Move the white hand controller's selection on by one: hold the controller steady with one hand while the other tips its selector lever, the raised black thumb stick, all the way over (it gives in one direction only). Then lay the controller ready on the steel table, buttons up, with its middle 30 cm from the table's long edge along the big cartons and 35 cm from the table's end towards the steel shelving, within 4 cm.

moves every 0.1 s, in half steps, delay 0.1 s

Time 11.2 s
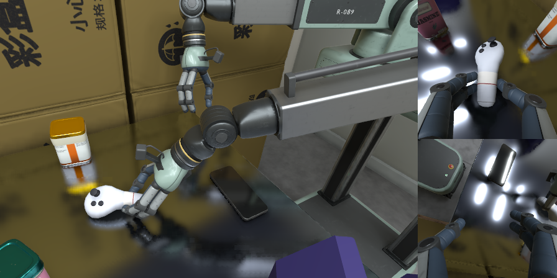C536 R500585403515590459446473420079t500451646i512548647m488548647e516528431 L469609340434575491483497599032t500525645i512475647m488476647e533557348

Lt500507500i500494500m500493500
Lt500505500i500496499m500495500
hold
L502496500t500506500i500495500m500495500
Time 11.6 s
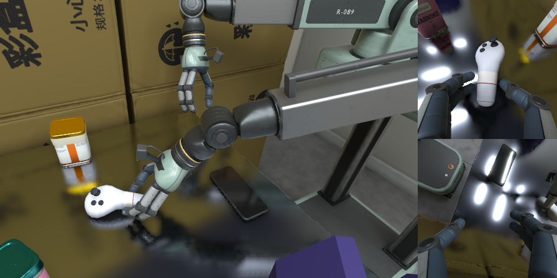C536 R500585403515590459446473420079t500451646i512548647m488548647e516528431 L469609340434574491483497599043t500531645i512470647m488470647e534557348

L508484501t500513500i500487500m500487500
L518468502
L530450504
L544434504
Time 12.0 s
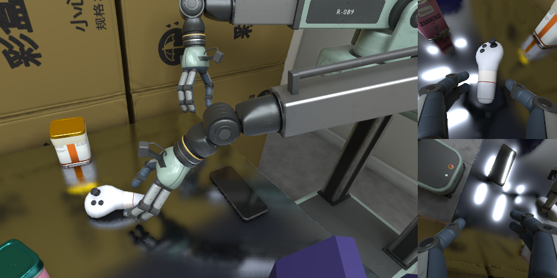C536 R500585403515590459446473420079t500451646i512548647m488548647e516528431 L471606340434575491483497599066t500542645i512459647m488459647e535555349

L558422506
L572416508
L575414510
L575420510
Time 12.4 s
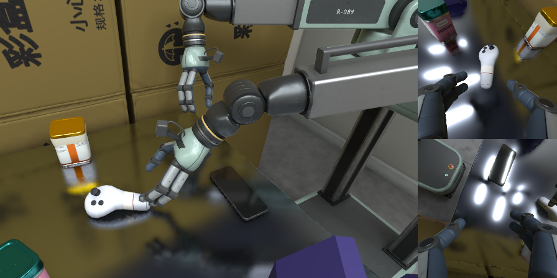C536 R500585403515590459446473420079t500451646i512548647m488548647e516528431 L480594341434574491483497599069t500544645i512457646m488457647e543546350

L561436509
L548454507
L528472502
hold
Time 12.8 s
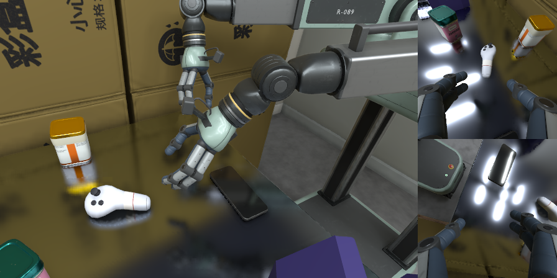C536 R500585404515590459446473420079t500451646i512548647m488548647e516528431 L490584343434574491483497599069t500544645i512457646m488457647e554536351

hold
hold
L500498500
hold
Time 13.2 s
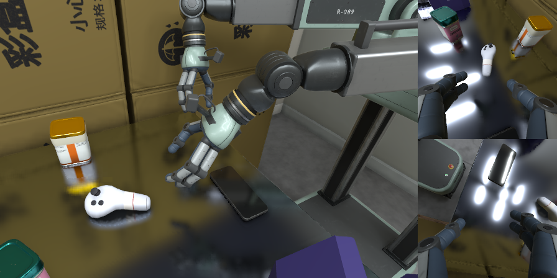C536 R500585403515590459446473420079t500451646i512548647m488548647e516528431 L491583343434575491483497599069t500544645i512457646m488457647e556535351

hold
hold
hold
hold
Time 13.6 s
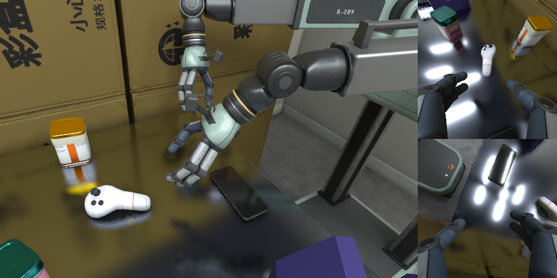C536 R500585403515590459446473420079t500451646i512548647m488548647e516528431 L491583343434575491483497599069t500544645i512457646m488457647e556535351

hold
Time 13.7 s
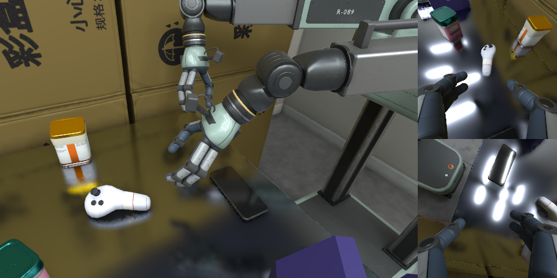C536 R500585403515590459446473420079t500451646i512548647m488548647e516528431 L491583343434575491483497599069t500544645i512457646m488457647e556535351

hold
hold
hold
hold
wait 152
done
